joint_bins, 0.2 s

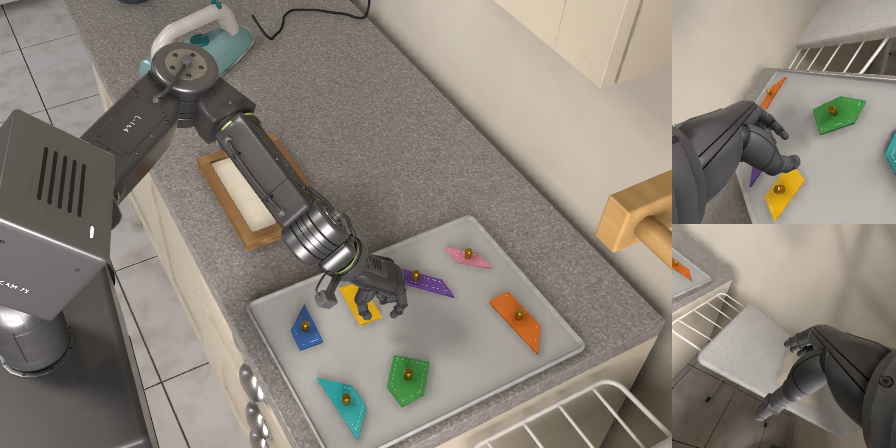R joints -4 112 16 121 91 -58 42, 461 -334 1185, 0 0 -100, 100 0 0, 81, tips 13 -10 103, 18 89 104, 3 90 105, -11 90 102, -24 88 86. L joints 96 50 -113 124 46 -58 75, 483 132 983, 0 1 -100, -96 27 1, 16, tips 12 -20 105, 13 -59 106, 5 -37 62, -8 -34 55, -18 -33 50. Torso joints 780. Base. Camera 159 -494 1937, 25 63 -73, 93 -37 0

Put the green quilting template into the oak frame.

128 128 128 128 128 128 128 255 128 128 128 128 128 128 128 128 128 128 128 128 128 128 128 118 103 133 115 123 126 135 50 128 128 128 128 128 128 128 128 128 128 128 128 128 128 128 128 128 128 128
